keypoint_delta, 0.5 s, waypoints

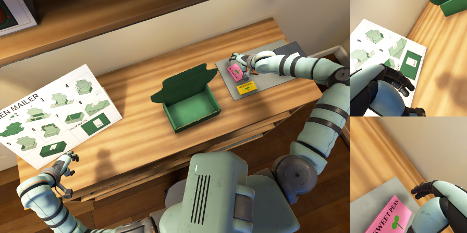R 264 956 564, 0 100 0, -49 0 87, 81, tips 13 -18 99, 18 97 100, 3 97 101. L -400 865 110, 0 100 0, -9 0 -100, 31, tips 13 -17 104, 18 -61 105, 3 -61 105. Base. Camera 1826, -3 94 33, 100 3 0

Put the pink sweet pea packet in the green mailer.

R500530500501501499501501500t500500500i500500500m500500500 L500500500501500504500500495t500500500i500501500m500500500 B500500500
